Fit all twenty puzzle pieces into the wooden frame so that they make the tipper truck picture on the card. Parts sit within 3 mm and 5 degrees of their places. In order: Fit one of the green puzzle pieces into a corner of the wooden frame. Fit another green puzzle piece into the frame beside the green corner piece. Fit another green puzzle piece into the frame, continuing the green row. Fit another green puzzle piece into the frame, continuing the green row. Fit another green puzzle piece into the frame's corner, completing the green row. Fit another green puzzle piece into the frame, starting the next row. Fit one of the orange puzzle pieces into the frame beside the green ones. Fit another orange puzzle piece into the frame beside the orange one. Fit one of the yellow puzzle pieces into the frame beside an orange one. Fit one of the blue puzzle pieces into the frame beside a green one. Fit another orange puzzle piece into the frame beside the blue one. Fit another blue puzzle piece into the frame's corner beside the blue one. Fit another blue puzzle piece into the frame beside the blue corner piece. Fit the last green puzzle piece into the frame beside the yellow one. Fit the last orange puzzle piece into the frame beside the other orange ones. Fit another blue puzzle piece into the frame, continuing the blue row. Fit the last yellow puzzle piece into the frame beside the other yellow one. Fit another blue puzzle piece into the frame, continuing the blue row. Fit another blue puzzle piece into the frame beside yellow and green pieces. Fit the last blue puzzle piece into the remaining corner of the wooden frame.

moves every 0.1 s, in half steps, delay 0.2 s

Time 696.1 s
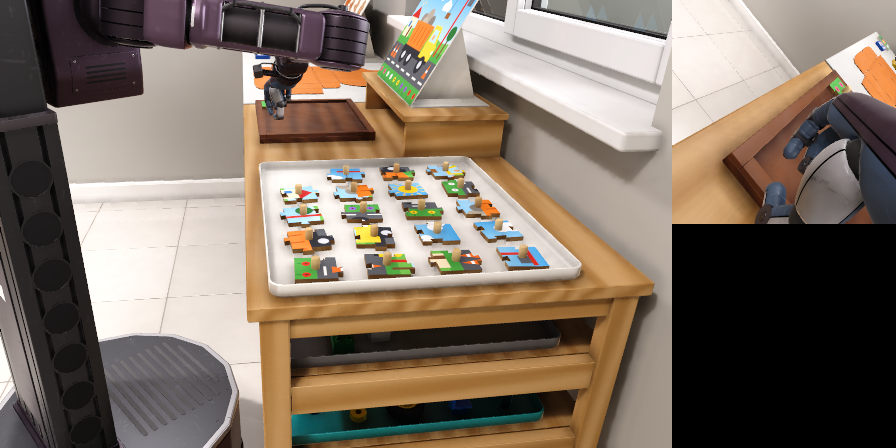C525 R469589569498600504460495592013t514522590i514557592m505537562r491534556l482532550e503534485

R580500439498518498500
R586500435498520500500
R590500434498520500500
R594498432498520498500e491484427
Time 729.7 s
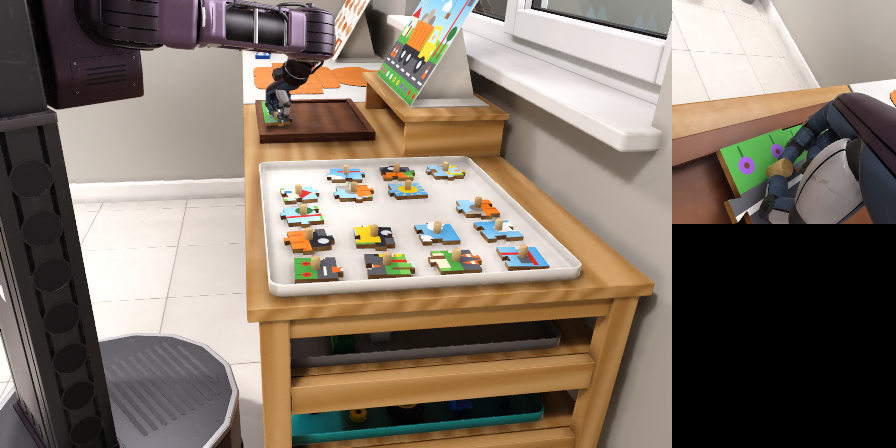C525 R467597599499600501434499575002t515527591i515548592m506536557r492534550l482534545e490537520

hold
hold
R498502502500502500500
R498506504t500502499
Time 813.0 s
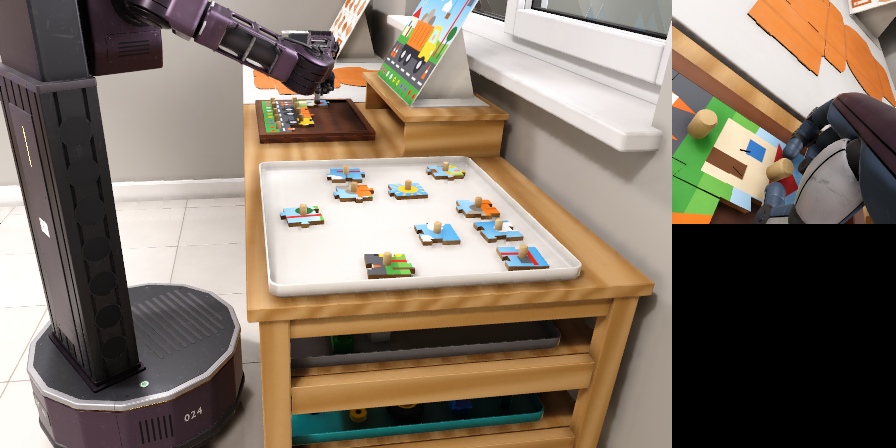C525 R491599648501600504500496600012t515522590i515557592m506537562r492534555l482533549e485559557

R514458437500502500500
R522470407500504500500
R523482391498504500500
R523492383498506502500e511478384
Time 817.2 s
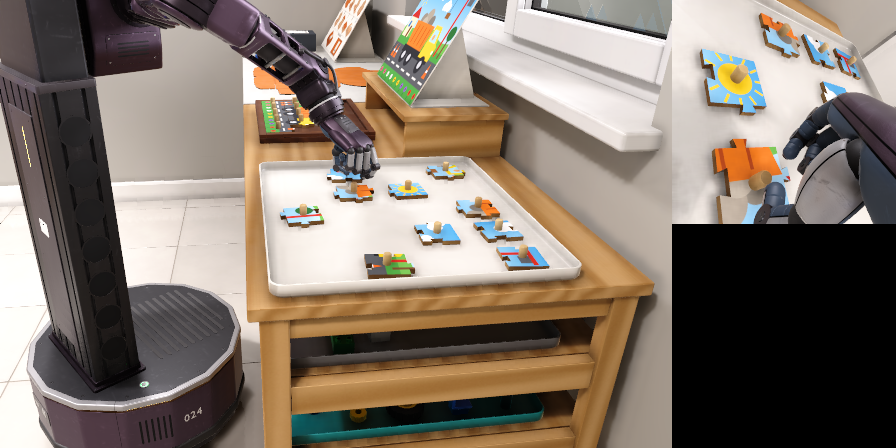C525 R512595494500600500583500445012t515522590i515557592m506536562r492534556l482532550e450515467

hold
R500508502
R498518502498500500500t500502500
R500526502t500503499i500497499m500500499r500500499e514514505
R500528502t500504500i500495500m499500500r499500500e514514505
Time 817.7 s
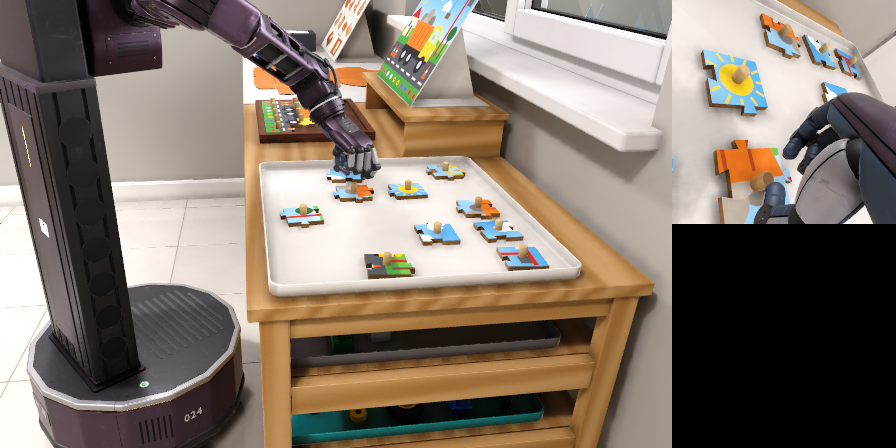C525 R512596494500600500583500445012t515522590i515557592m506536562r492534556l482532550e450516467

R500520502t500504500e508510502
R498512502t500503501i501496501
Ri501495500
R500500502t500502500i501495500m501500500r501500500
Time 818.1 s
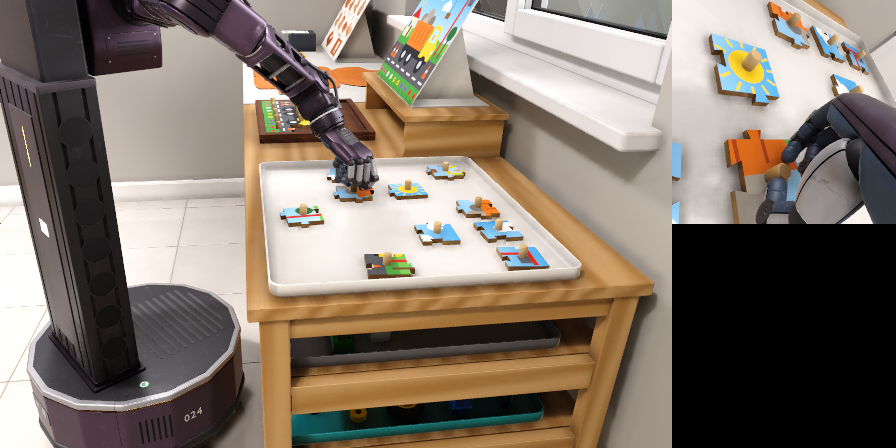C525 R512601494500600500583500445007t515525590i515553592m505536562r491534556l482533550e453518468

R500500502t500502500i500494500
Rt500499499i500499499
Rt500502498i500497497m500500498r500500498l500501499
R500490502t500503498m500500497l500500498
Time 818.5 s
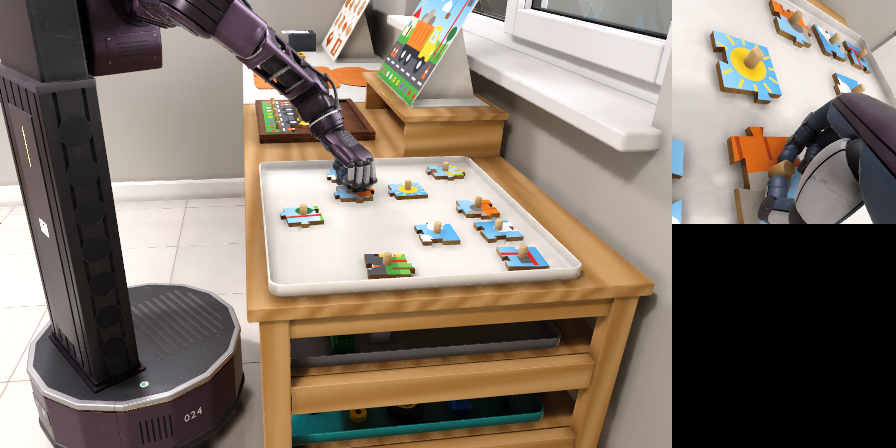C525 R512602494500600500583500445003t515527591i516549593m505536562r492534556l482533550e453518468

R500472502t501505498i501496498r500500497
R497452512500494500500m500500497l501500498
R494440532500480500500t500504499m500500497r500500498l501500498
R490444560500462500500r500500498
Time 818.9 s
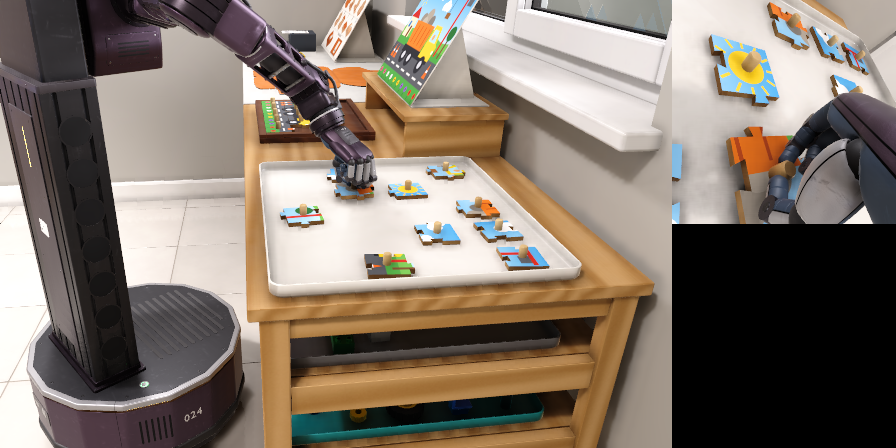C525 R512599494500600500583500445002t515527590i515548591m506536560r492534554l482533548e452517468

R489464585500446500500m500500497r500500498l500500498
R488484601500436500500
R485496607500432500500m500501498r500500498
R485498607500432500500
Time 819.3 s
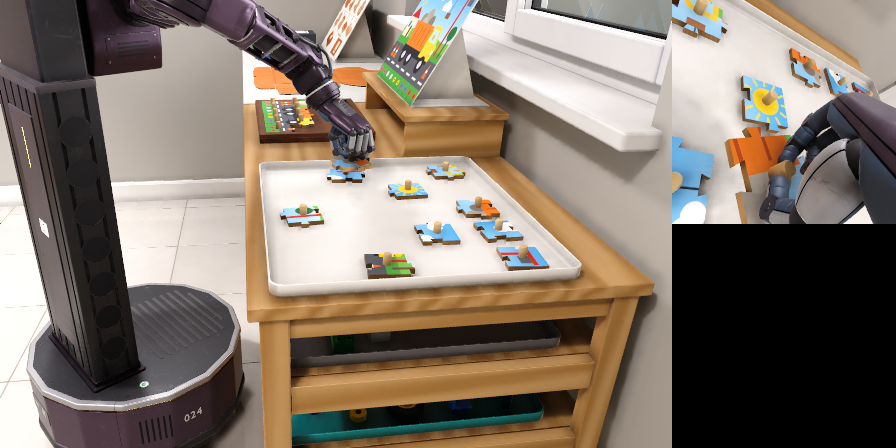C525 R510589505500600500594500466002t514527590i516548591m506536556r492534551l483533546e449514467

R485498607502432500500
R485500605502432500500
R485500605502432500500
R485500605500432500500
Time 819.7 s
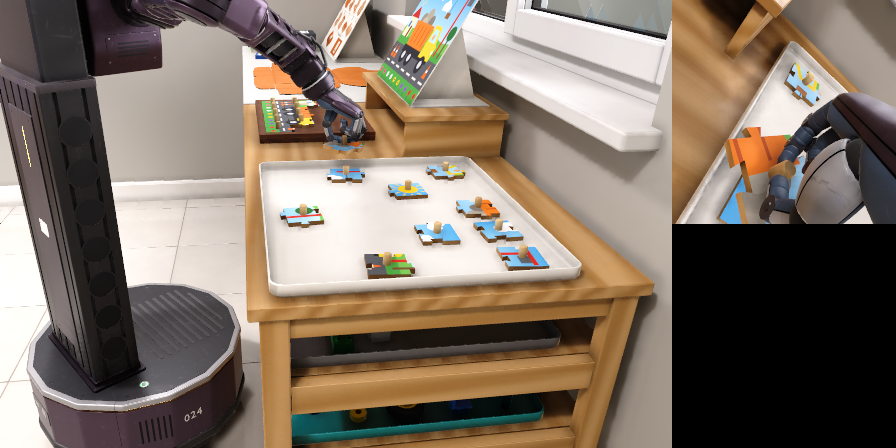C525 R507589526500600499599500513003t514527590i516548591m506537554r492534549l482533545e455515470

R485500605500432500500
R485500607502432500500
R485500607502432500500
R485500607500432500500
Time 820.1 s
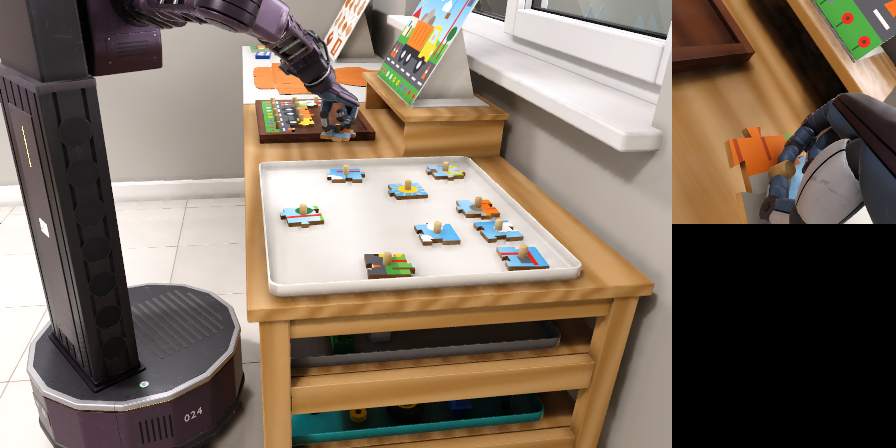C525 R504589547501600499582500557003t514527590i516548591m506537554r492534549l482533545e464518475

R485500605500432500500
R483498607500432500500
R483498607502430500500
R485498605500432500500e557532588
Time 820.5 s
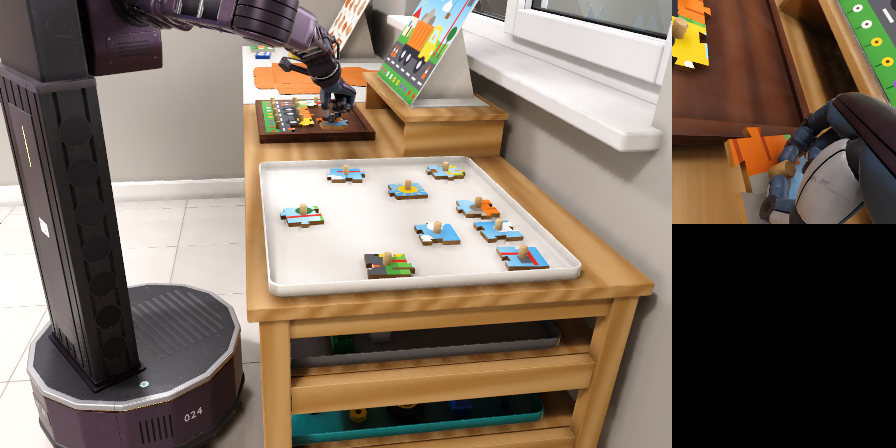C525 R501589568500600500547500588003t514527590i516548591m506537554r492534549l482533545e476525485

R485500605500432500500
R485498605500432498500
R483500605502430500500
R483500605500430500500
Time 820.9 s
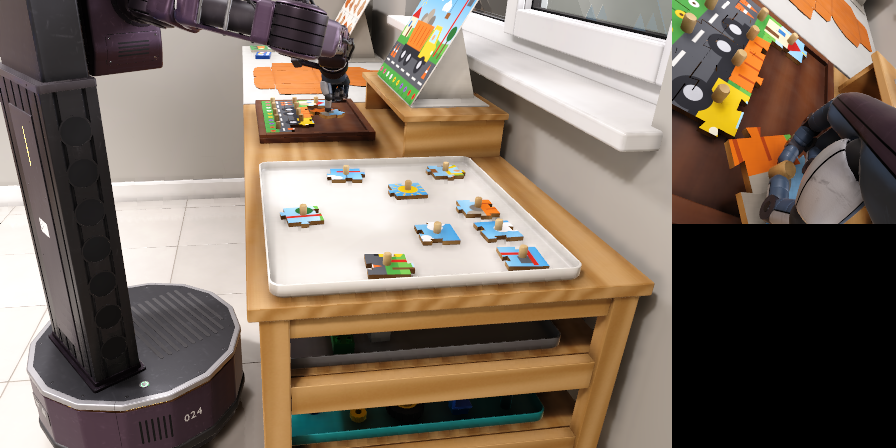C525 R498589590500600500501500600003t514527590i516548591m506537554r492534549l482533545e487533503

R483500605500432500500
R484498603502434498500
R486498599502436498500t502504499r499501499l500501499
R486502589500442498500
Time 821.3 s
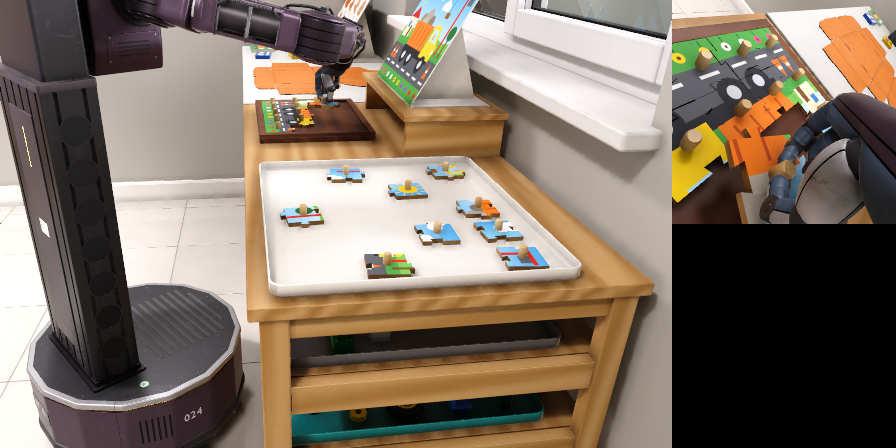C525 R495589611499600499455500589003t514527590i516548591m506537554r492534549l482533545e494539528

R487510577500450498500e484494623
R491518556500464498500e482488591
R494522532500478498500e486488559
R497520514e492494532
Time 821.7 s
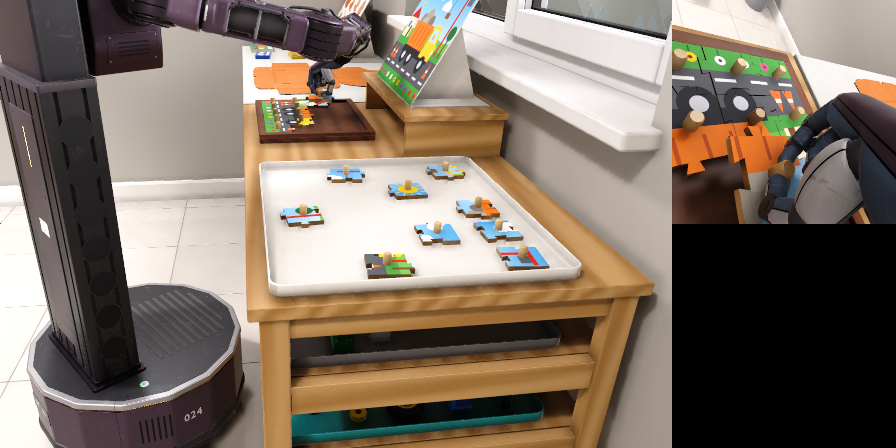C525 R492590629499600500422499563002t515528590i516548591m506537554r491534549l482534544e492541555

hold
hold
hold
hold
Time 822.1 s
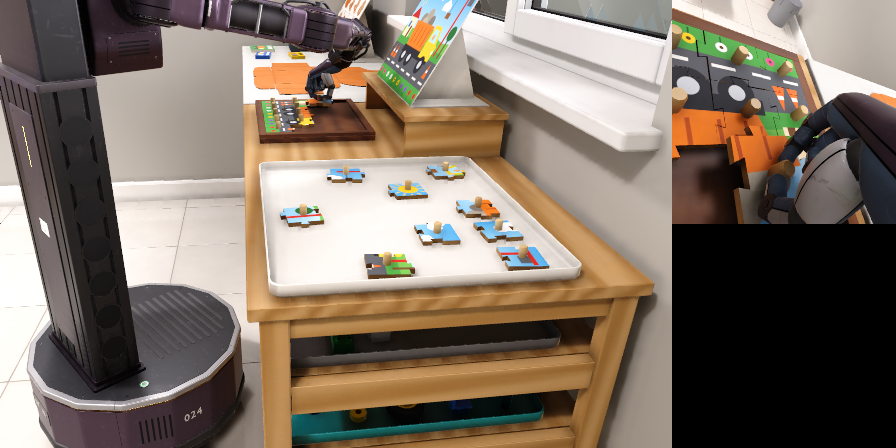C525 R492594634499600499417500555003t516528590i516548591m506537554r491534549l482534544e490539563

R498500500500498500500
R496502500502498498500
R494508502506500496500
R496512500
R498512500
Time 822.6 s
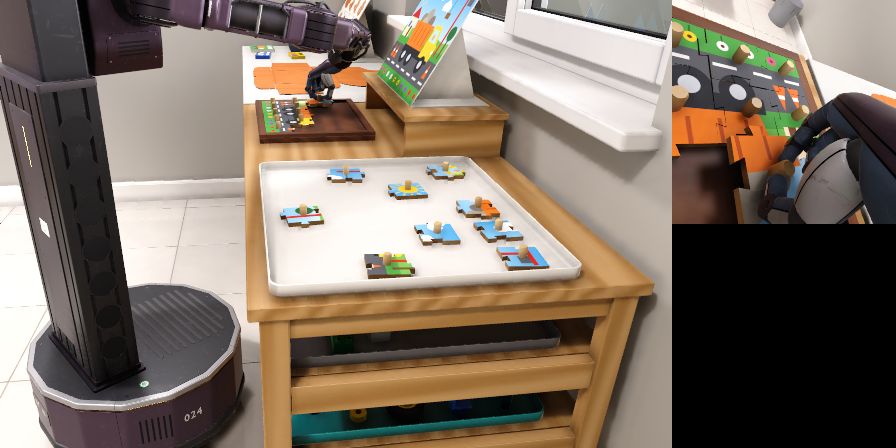C525 R492594634500600500416500554003t516528590i516548591m506537554r491534549l482534544e490539563

R498512500502500500500
R498512500
R498508500
hold
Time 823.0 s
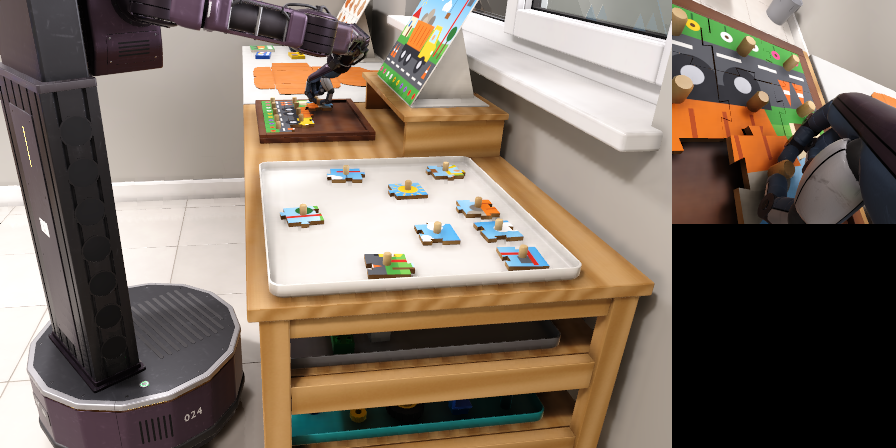C525 R492597634501600503416499555003t516527590i516548591m506537554r491534549l482534544e490541562

hold
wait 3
R496498498
hold
hold
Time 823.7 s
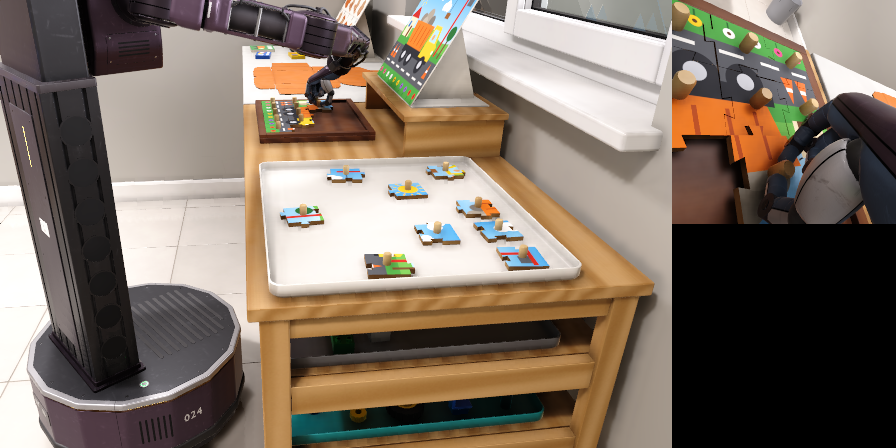C525 R492598634501600503416499555003t516527590i516548591m506537554r491534549l482534544e490542562

hold
R498504502
R498506502t500503499i500497499r500501500l500501500
R496506502t500501500i500499500l500501500
Rt500499500i500501500r500499500l500499500
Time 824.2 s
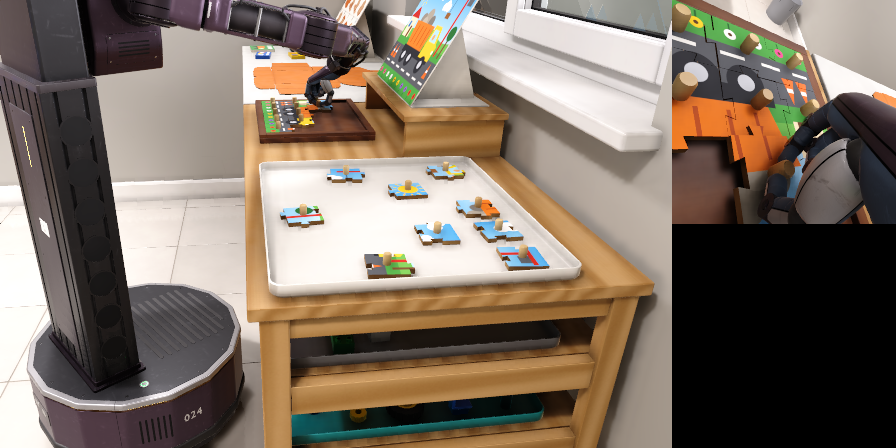C525 R492598634501600503416499555003t516527590i516548591m506537554r491534549l482534544e490542562

Rt500497500i500503500r500499500l500499500
R498500500t500495500i500505500
Rt499493501i499508500m500499504r500500503l501500503
Rt499497500i499506500m500500505
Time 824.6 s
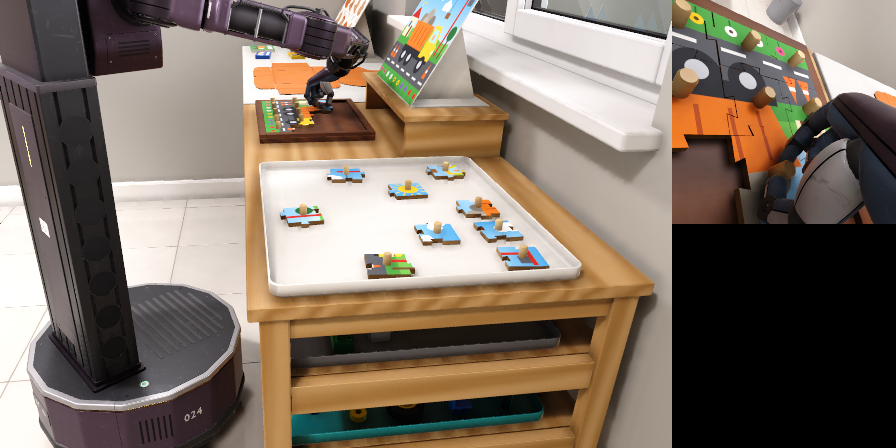C525 R492599634501600503416499555005t515526590i516549592m506537554r491534549l482534544e490543562

Rm500500506r500499503l500500502
Rr500499503l500500501
Rt500501500m500500503l500500501
R498496500
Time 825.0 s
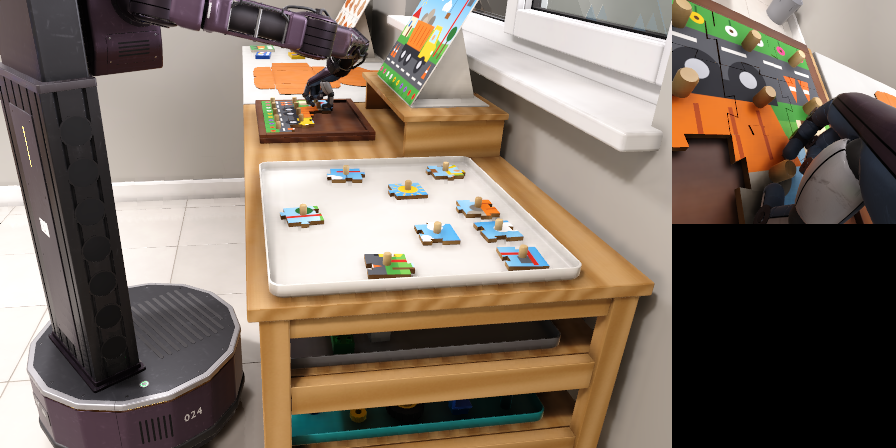C525 R492599634501600503416499555013t515521591i515557592m506537559r492534552l482534547e490543562

R498480500r500500501l500500501
R500462496500502500500l500500501
R508452474498514500500r500501501l500500501
R515454447498528500500l500500501
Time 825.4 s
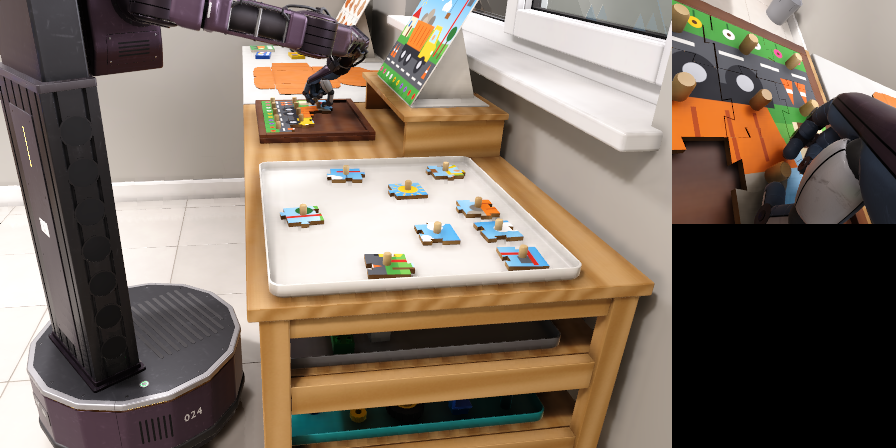C525 R492597634501600503416499555012t515522591i515557592m506537562r492533554l482533548e490542562

R525468415500544500500r500501501e526472377
R530482398500554500500e517474361
R533492392500558502500l501500501e503476358
R533498392500558502500
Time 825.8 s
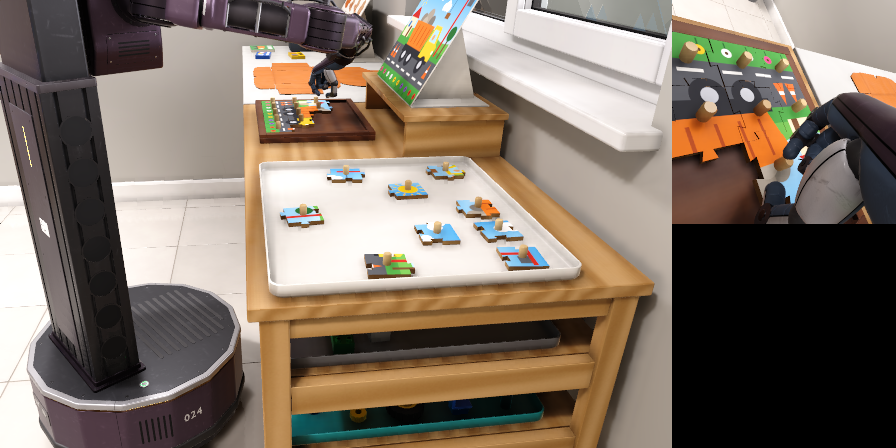C525 R496589622502600502431500572012t515522591i515557592m506537562r492534555l482533549e495537547

R533500390500558500500
R533498388498558500500l500499500
R533498390498558502500
R533500392500558502500
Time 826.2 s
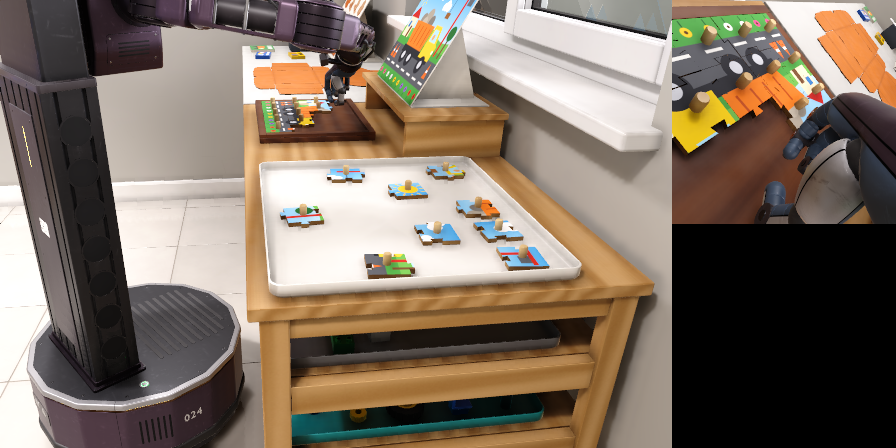C525 R503589599502600502466499594012t515522591i515557592m506537562r492534555l482533550e493533519

R535500392500558500500
R535498390498560500500
R535498390498560500500
R535498392500558500500
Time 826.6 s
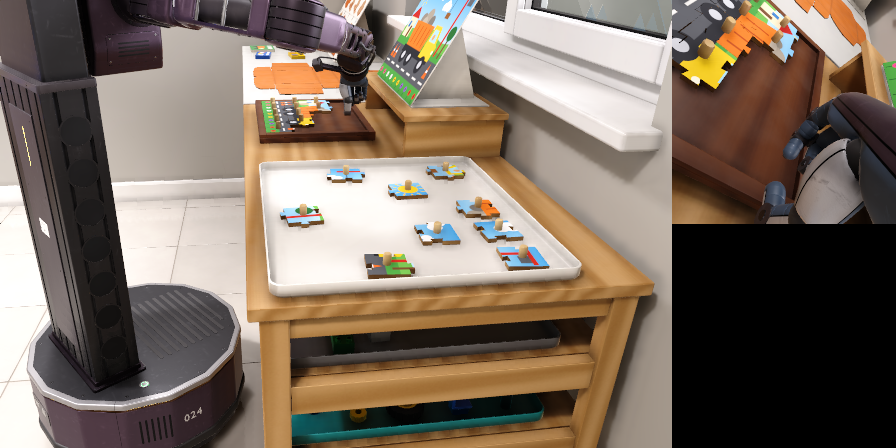C525 R511589577502600501506499600012t515522591i515557592m506537562r492534555l482533550e485529498

R535500390500558500500
R535500390500558500500
R535500392500558502500
R535498392500558502500e452488461
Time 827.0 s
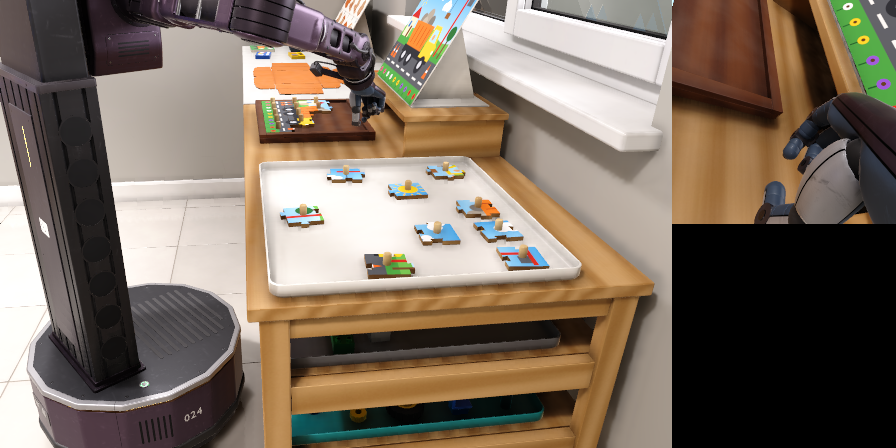C525 R518588555502600500546499589012t515522591i515557592m506537562r492534555l482533550e474524483

R535498392498560500500e454490465
R535498394498558500500e460492471
R535498394500558500500e467496478
R535500392500558500500
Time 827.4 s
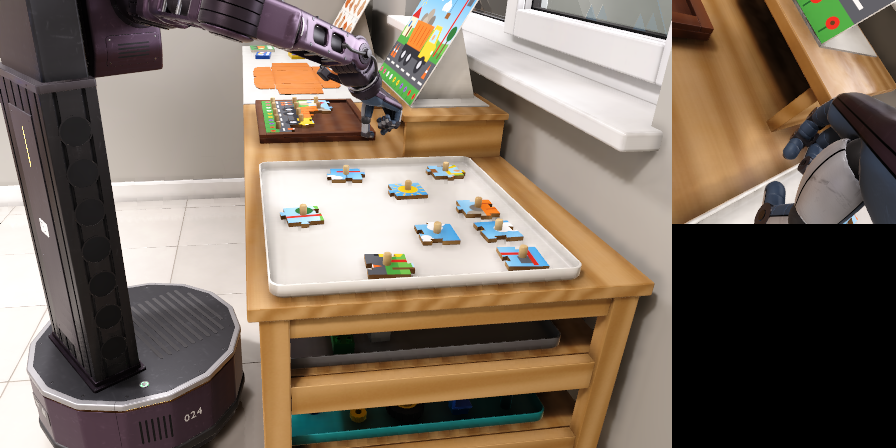C525 R525588532501600500578500563012t515522591i515557592m506537562r492534555l482533550e464521475

R534504398500556500500
R532508402498554500500
R527514420498544500500
R522520435498536500500
